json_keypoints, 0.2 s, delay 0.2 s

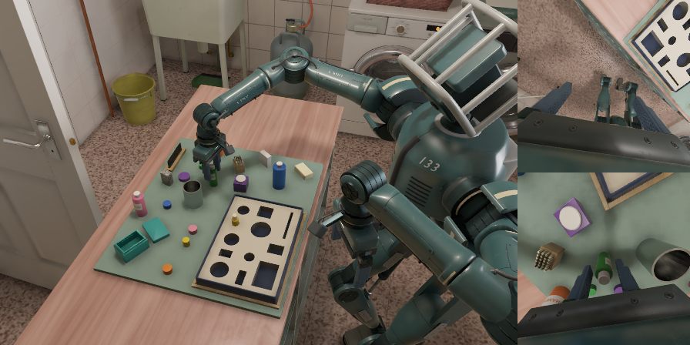R 560 -343 66, 0 0 -100, 68 73 0, 43. L 362 206 278, 0 0 -100, 0 -100 0, 110. Base. Camera 663 706 1024, -17 -71 -68, -97 24 -1
{"right": {"points": [560.9, -343.0, 185.7, 539.1, -365.5, 65.7, 581.8, -319.9, 65.7]}, "left": {"points": [362.5, 205.6, 398.2, 362.5, 140.6, 278.3, 362.5, 270.6, 278.2]}, "base": [0.0, 0.0, 0.000]}

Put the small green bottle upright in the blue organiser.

{"right": {"points": [560.7, -343.1, 181.8, 547.0, -357.2, 61.8, 574.1, -328.3, 61.9]}, "left": {"points": [362.5, 205.7, 398.2, 362.5, 140.7, 278.2, 362.5, 270.7, 278.2]}, "base": [0.0, 0.1, 0.000]}
